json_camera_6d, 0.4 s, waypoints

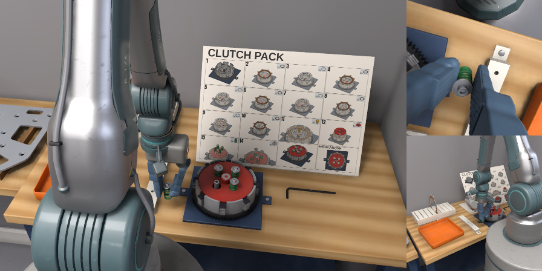R -91 119 906, 0 78 63, -99 -10 12, 18. Camera 754, 0 -77 -64
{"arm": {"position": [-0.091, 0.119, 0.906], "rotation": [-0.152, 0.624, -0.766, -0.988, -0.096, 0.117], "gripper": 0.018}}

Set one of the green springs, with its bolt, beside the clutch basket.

{"arm": {"position": [-0.094, 0.152, 0.935], "rotation": [-0.134, 0.626, -0.768, -0.991, -0.085, 0.103], "gripper": 0.015}}
